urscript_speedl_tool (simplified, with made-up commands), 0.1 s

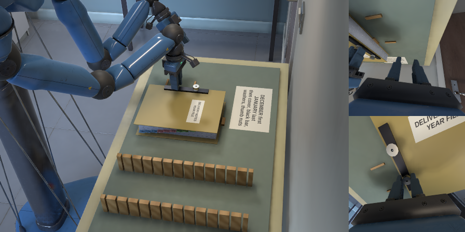R -56 1118 1388, 0 100 0, -40 0 -92, 23. L -27 1067 1592, 55 77 -34, 53 0 85, 31. Base. Camera 1214, -4 68 73, 100 6 0

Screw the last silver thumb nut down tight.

right: speedl(in_tool([0.001, 0.004, 0.000, 0.00, 0.00, 1.77]), a=5)
right: rq_move(255)
left: speedl(in_tool([0.000, 0.000, 0.000, 0.00, 0.00, 0.00]), a=5)
left: rq_move(170)
set_base([0.000, 0.000, 0.00])
